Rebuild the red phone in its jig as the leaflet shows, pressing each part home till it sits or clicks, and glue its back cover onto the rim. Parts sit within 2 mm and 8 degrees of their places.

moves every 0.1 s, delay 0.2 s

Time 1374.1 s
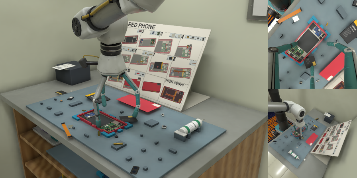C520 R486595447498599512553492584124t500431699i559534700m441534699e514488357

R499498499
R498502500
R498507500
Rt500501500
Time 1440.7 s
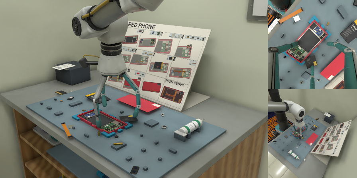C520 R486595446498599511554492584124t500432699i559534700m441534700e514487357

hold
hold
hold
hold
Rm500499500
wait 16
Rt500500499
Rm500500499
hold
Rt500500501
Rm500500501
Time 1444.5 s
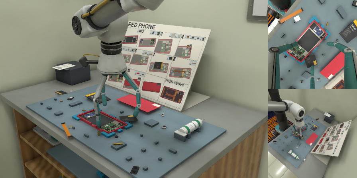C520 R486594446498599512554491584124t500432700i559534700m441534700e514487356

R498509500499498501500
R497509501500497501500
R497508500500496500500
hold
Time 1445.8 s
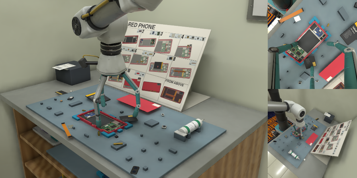C520 R485595446497599511551492586125t500432700i559534700m439534699e514487358

R499508498
Rm507501501
hold
hold
Rm506500501
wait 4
R499505497501499501500
R500499496501502500500m507499501
R501497496501503500500
R500497497
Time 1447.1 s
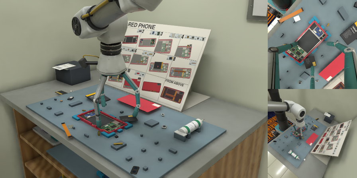C520 R485595446498599511551492586124t500432699i559534700m441535699e514487358

R499498498m496500500
Rm494500499
R498502500t500501500
R498507500
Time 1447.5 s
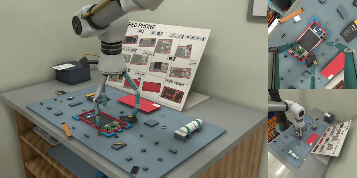C520 R486594445498599511554492584121t500430700i559534700m446534700e514487356

R498509500500498501500
R497509501500496501500
R498508501500496500500
Re500500505
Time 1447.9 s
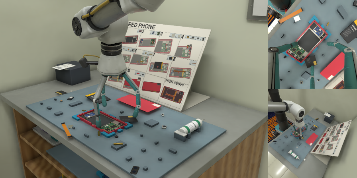C520 R486595446497599511553492584124t500431699i559534700m441534699e514487356

hold
hold
Rt500501501
hold
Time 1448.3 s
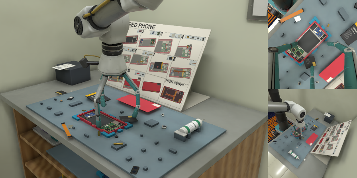C520 R485596446496599510550493586124t500431699i559534700m441534699e514487358

hold
hold
hold
hold
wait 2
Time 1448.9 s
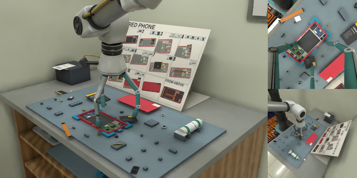C520 R485595446496599510550493586124t500431699i559534700m441534699e514486359

hold
Rm500501501
Rt500502501
hold
hold
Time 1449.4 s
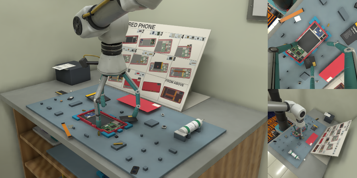C520 R485595446496599510550493586124t500431699i559534700m441534699e514486359

hold
hold
hold
hold
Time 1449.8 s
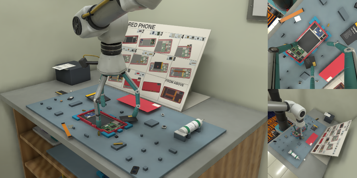C520 R485595446497599510550493586124t500431700i559534700m441534699e514486358

hold
R500502498502501500500
R501497497502503500500m499500501
R501497497502504500500t500501500
hold
R499499499
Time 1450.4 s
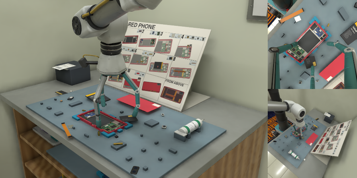C520 R486595446497599511551492585124t500432700i559534700m441535700e514486358

R498500500t500499500m501500499
R498504500
R498509500500499500500
R497510500500497500500
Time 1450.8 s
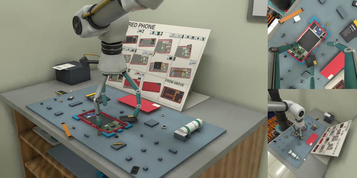C520 R486594446497599512554491584123t500433700i559534700m440534700e514486356

R497509500499496500500
R498507499500496500500t500499500
R499507499
hold
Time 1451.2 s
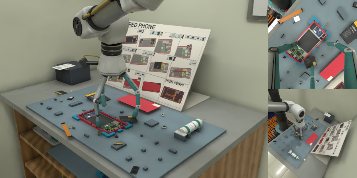C520 R485595446496599511552492585123t500433700i559534700m441534699e514487357

hold
hold
Rt500499500
hold
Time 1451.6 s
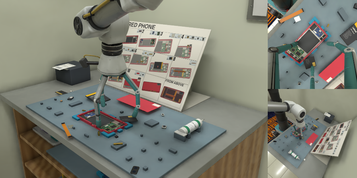C520 R485596447496599511550493586124t500432699i559534700m441534699e514487358

Rm500499501
Rt500499501
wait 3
Rt500499500
hold
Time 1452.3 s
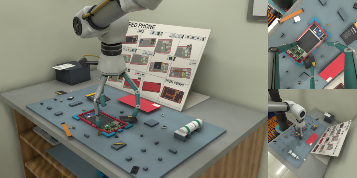C520 R485595447496599511550493586124t500432700i559534700m441534699e514487358

hold
Rm500500501
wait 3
R500506497
R500502496501501500500
R501497495501503500500
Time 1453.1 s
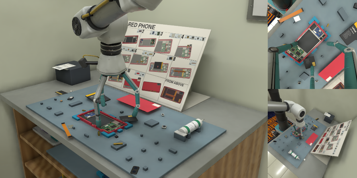C520 R485595447497599511550492586124t500431699i559534700m441534700e514487358

R501496496501503500500
R501497497
Rm500500499
R498501500500500500500
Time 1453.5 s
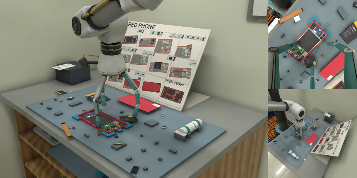C520 R486595446498599512553491585124t500431700i559534700m441534700e514487356

R498505500t500501500
R498509500
R497509500499498501500
R497508500500496500500
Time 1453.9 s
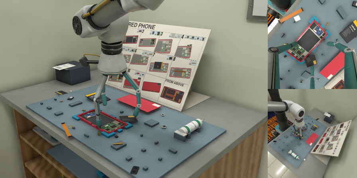C520 R486594446497599512553491584124t500431700i559534700m441534699e514487356

R498507500500496500500t500499500
hold
hold
hold
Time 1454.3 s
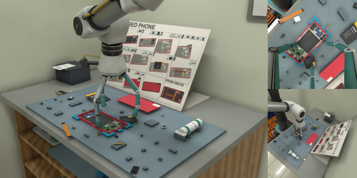C520 R485596446496599511551493586123t500432699i559534700m441534699e514487358

Rt500499501
hold
Rt500499501m501501501
Rt500498500
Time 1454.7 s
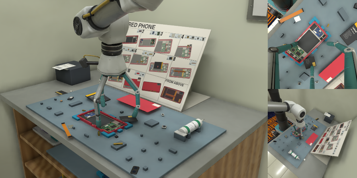C520 R485596447496599510550493586123t500432700i559534700m440534699e514487358

hold
hold
hold
Rm501502500
hold
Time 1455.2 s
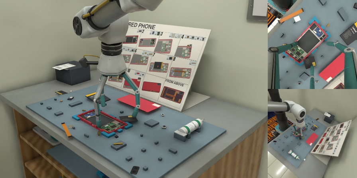C520 R485595447496599511550493586124t500432699i559534700m441533699e514487358

hold
Rm501502501
hold
hold
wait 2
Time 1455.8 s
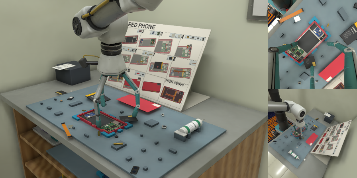C520 R485595447497599511551492586123t500432699i559534700m441534699e514487358

Rm501503501
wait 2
R501502497501501500500
R501497496501503500500
R501496496
Rm499500500
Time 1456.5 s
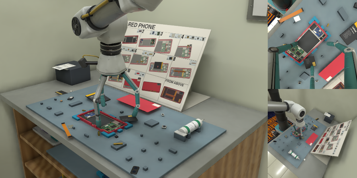C520 R485595446498599511551492586123t500432700i559534700m441534700e514487358

Rm499498499
R498500500t500501500
R499505500500500500500
R499509500500500501500
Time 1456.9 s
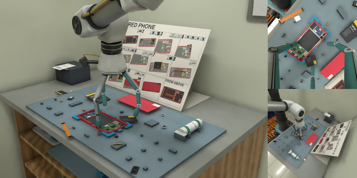C520 R486594445498599512553491584125t500430700i559534700m441536700e514487356

R498510501500498501500e500501508
R497508501500496500500
R498507500500496499500
R498507499
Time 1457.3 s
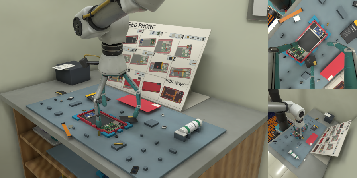C520 R486595446496599512553492585124t500432699i559534700m441535699e514487357

hold
hold
hold
R499506498
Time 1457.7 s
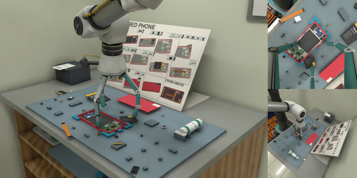C520 R485596446496599510550493586124t500432699i559534700m440535699e514486358

Rt500500501
hold
Rm501499501
hold
hold
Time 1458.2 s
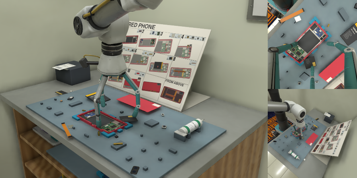C520 R485596446496599510550493586124t500432699i559534700m440535699e514486359

hold
hold
hold
hold
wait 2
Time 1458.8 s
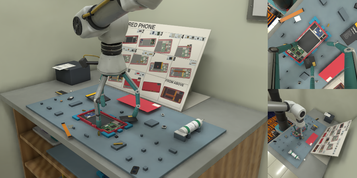C520 R485595446497599510550493586124t500431700i559534700m441534699e514486358

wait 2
R499506498
R500502497501502500500
R501497496502504500500
R501496497
hold
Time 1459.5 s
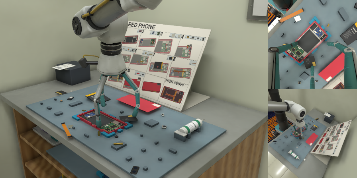C520 R485595446497599511550492586124t500432700i559534700m441535700e514486358

hold
R498501500m499500500
R499505500500500500500
R499509500
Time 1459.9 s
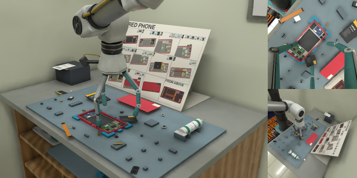C520 R486594446497599512553491584123t500432700i559534700m441534700e514486356

R498509500499498500500
R497509500499496500500
Rt500500499
hold
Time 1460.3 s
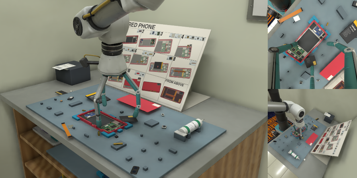C520 R486595446497599512553492585123t500432700i559534700m441534700e514487357

Rm501501500
R499506498t500499501
hold
hold
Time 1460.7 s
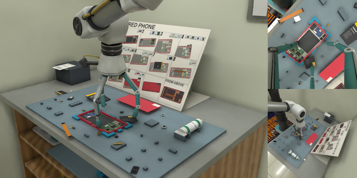C520 R485596446496599511551493586124t500432699i559534700m440534699e514487358

hold
hold
hold
hold
Rm502500501
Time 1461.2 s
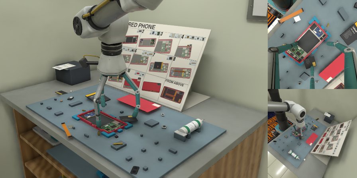C520 R485596447496599510551493586124t500432699i559534700m440534699e514487358

hold
hold
Rt500499501m502501501
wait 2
Rt500498500
hold
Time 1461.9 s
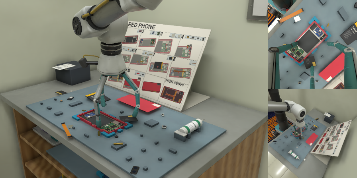C520 R485595447497599510551493586124t500432700i559534700m440534699e514487358

hold
Rm503501501
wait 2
R500502496501501501500
R501497496502503500500t500499499m503501500
R501496496
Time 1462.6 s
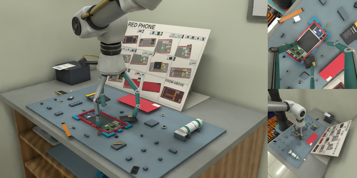C520 R485595447497599511551492586124t500432700i559534700m441534699e514487358

Rt500498499m500499500
Rm498500500
R498500500500500500500t500501501
R499505500m498500500
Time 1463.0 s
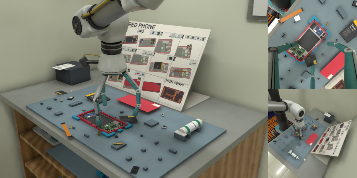C520 R486594446498599512553491584124t500430699i559534700m443534700e514487356

R499509500499500501500
R497510500500498501500
R496508501500496500500
R497507500
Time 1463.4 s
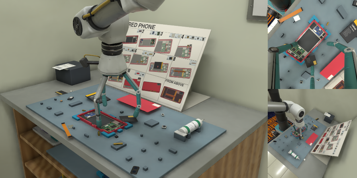C520 R486595446497599512553492584124t500431700i559534700m441534700e514487356

R499507499500497499500
hold
hold
Rm501500500
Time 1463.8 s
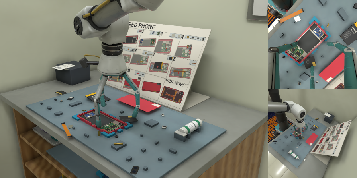C520 R485596447496599510550493586124t500432700i559534700m440534700e514487358

hold
hold
R499506497
hold
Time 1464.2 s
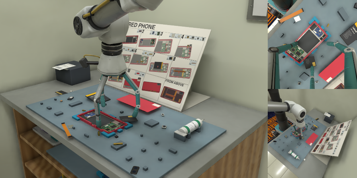C520 R485596447496599510550493586124t500432700i559534700m440534699e514487358

hold
Rm501500501
Rt500499500
Rm502500501
hold
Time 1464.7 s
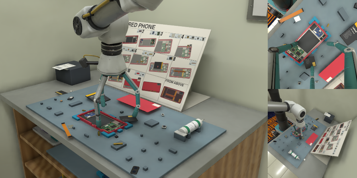C520 R485595447496599510550493586124t500432700i559534700m440534699e514487358

hold
hold
hold
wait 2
R500506497
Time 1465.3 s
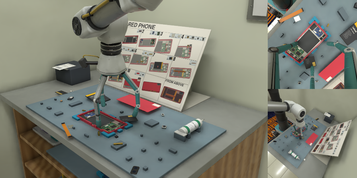C520 R485595447497599511550492586124t500432699i559534700m440534699e514487358

R501501496501501500500
R502497496501503500500
R501496496501503500500
R500497497501502500500
Rm499500500
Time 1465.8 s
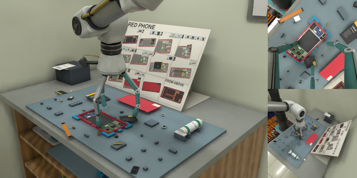C520 R486595446498599511552492585123t500431700i559534700m442534700e514487357

R498500500t500501500
R498504500
R498509500
R497510500500498501500
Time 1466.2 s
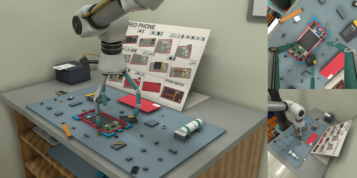C520 R486594446498599512553491584124t500431700i559534700m442534700e514487356

R497508501500496500500e500499508
R498507500500496500500t500499500e500499507
R499506499500497499500
hold
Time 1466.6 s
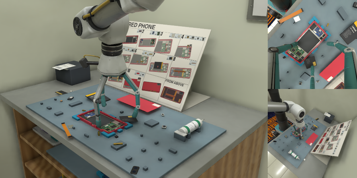C520 R485595446496599511551492585123t500433699i559534700m441534700e514487357

hold
Rt500498501
Rm501499500
hold
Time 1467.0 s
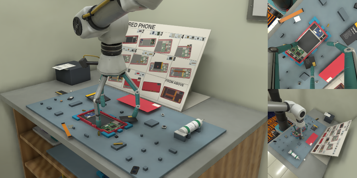C520 R485596447496599511550493586124t500432699i559534700m440535700e514486358

hold
hold
hold
hold
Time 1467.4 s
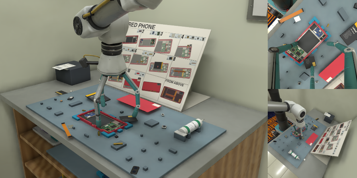C520 R485595447496599510550493586124t500432700i559534700m440534699e514486359

hold
Rt500498500
hold
hold
hold
